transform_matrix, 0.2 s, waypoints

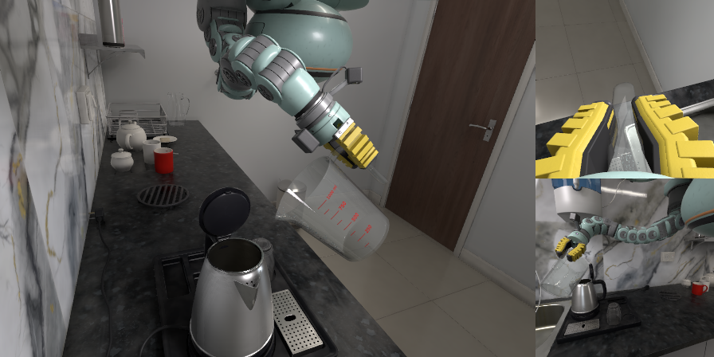R 155 550 376, -67 39 -63, 21 91 35, 11. Camera 496 925 530, -39 -83 -39, -92 39 8
matrix: -0.712 0.205 -0.671 0.155 -0.107 0.914 0.392 0.550 0.694 0.351 -0.629 0.376; gripper: 0.011

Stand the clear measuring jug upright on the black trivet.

matrix: -0.783 0.177 -0.596 0.127 -0.069 0.928 0.366 0.482 0.618 0.328 -0.715 0.341; gripper: 0.005
